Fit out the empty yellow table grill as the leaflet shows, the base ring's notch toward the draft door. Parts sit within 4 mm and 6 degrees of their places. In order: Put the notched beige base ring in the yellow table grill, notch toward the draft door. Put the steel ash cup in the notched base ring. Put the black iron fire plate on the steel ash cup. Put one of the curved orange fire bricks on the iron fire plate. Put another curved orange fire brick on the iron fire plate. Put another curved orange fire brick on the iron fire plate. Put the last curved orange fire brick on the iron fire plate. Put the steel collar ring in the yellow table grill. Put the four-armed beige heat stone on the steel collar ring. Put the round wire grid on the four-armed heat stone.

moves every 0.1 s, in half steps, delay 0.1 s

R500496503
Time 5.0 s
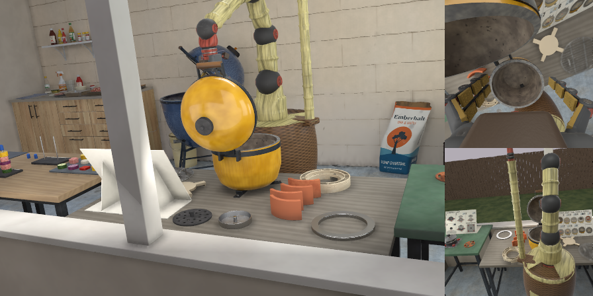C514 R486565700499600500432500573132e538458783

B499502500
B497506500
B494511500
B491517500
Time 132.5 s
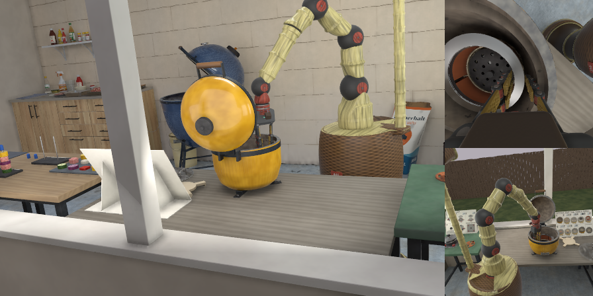C514 R534628725499600499597502525032e604484752

R493432501
R472430500501492501500
R449438500501486501500
R419448501503478500500
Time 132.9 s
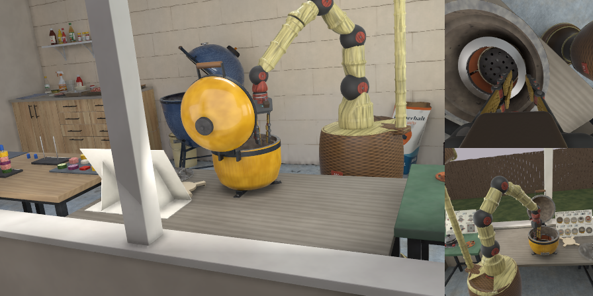C514 R529614725497600500595503531033e608481753

R400460504504472501540
R388468504506468503540
R388476504506468503540
R387480503504466504540
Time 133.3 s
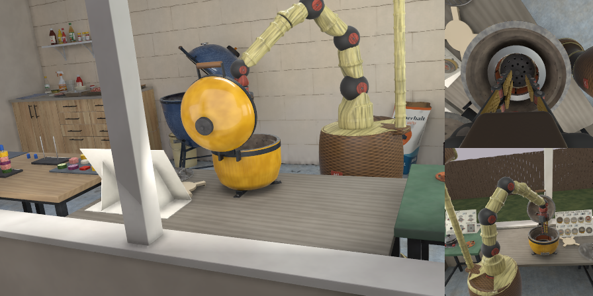C514 R506608725497600503586501550034e595485751

R387486503504466504540
R387494503506466503540
R387504503507464504540
R388518501506464506540
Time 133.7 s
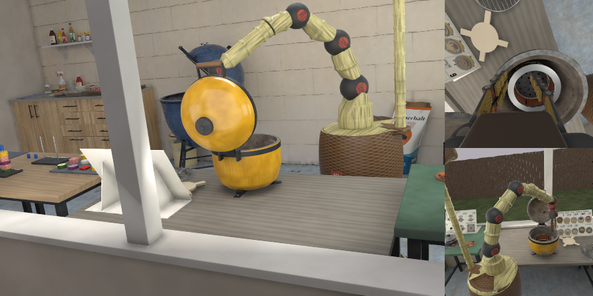C514 R485607726495600505573500568062e583492749

R393530500506466506540
R400548499504470507540
R407560497503474508540
R417574496501476507539
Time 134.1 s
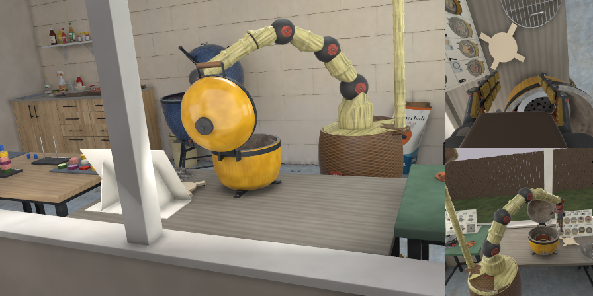C514 R460617726491599507554499584102e562510746

R424580494501478507500
R432590494503480508500
R439592496501484510500
R452590500500488508500
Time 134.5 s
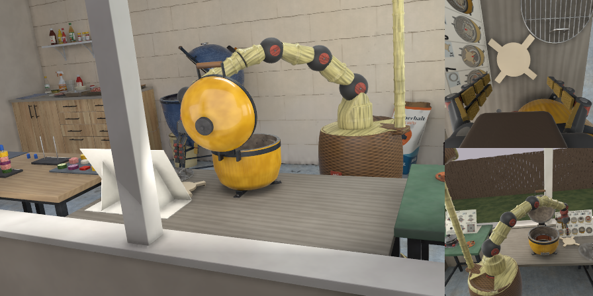C514 R445635724487599507541499591132e550529744

R466584503500492506500
R480566503
R492546500
R499520499
